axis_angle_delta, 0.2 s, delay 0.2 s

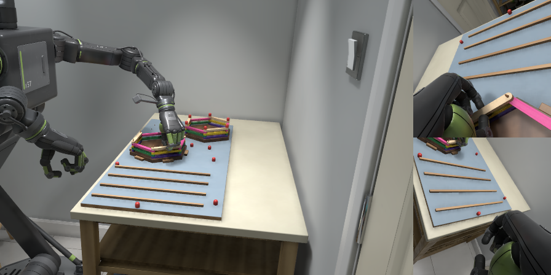R 352 -343 140, 1 0 -100, 76 65 1, 8, tips 18 30 107, 18 64 108, 7 43 74, -10 40 66, -21 39 60. L 505 108 52, -1 -2 -100, -55 84 -2, 2, tips 18 -34 107, 19 -57 108, 6 -44 67, -10 -42 61, -21 -40 55. Base. Camera 760 -1135 557, -9 94 -34, 99 11 5

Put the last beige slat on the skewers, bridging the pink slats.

right position: 0.0 0.0 0.0; gripper: 0.9; thumb: 0.0 0.1 -0.1; index: 0.0 -0.1 0.0; middle: -0.1 0.0 0.0; ring: 0.0 0.0 0.0; little: 0.0 0.0 0.0
left position: 0.0 0.0 0.4; gripper: 1.0; thumb: 0.0 0.5 0.1; index: 0.0 -0.5 0.0; middle: 0.0 0.0 0.0; ring: 0.0 0.0 0.0; little: 0.0 0.0 0.0
base: 0.0 0.0 0.0
